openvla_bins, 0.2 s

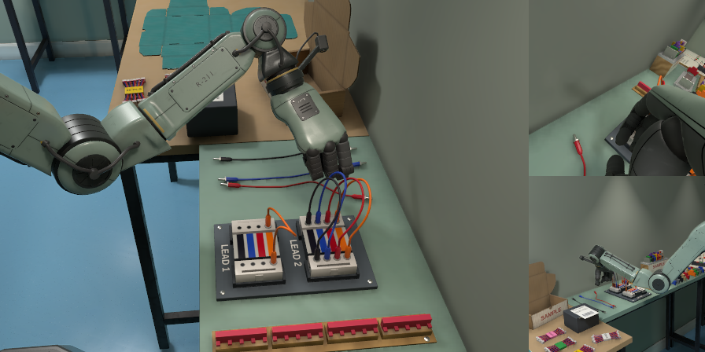R 117 -11 896, 22 70 68, 42 56 -72, 6, tips 22 38 129, 24 75 131, 8 52 89, -13 49 80. Base. Camera 633, 1 -77 -64

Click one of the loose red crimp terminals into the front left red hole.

133 133 134 131 154 139 13 128 128 128 128 128 128 128 128 128 128 128 128 128 128 128
